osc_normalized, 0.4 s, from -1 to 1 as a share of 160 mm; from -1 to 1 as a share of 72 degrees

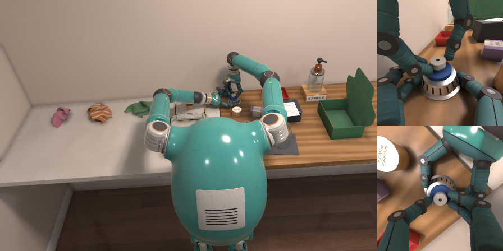R 648 -139 56, 0 -1 -100, 72 69 -1, 29, tips 0 -24 145, 12 23 146, -12 23 147. L 645 -131 19, 24 -92 -31, -97 -21 -14, 78, tips 0 41 146, 12 -69 147, -12 -40 146. Base. Camera -953 37 1216, 76 5 -65, 0 -100 -8

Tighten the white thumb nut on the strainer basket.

[0.010, -0.002, -0.003, 0.010, 0.009, 0.657, 0.54, 0.000, 0.000, 0.000, 0.000, 0.000, 0.000, 0.000, 0.000, 0.000, -0.003, -0.001, -0.002, 0.000, 0.000, 0.000, 0.00, 0.000, 0.000, 0.000, 0.000, 0.000, 0.000, 0.000, -0.117, 0.029, 0.000, 0.000, 0.000]
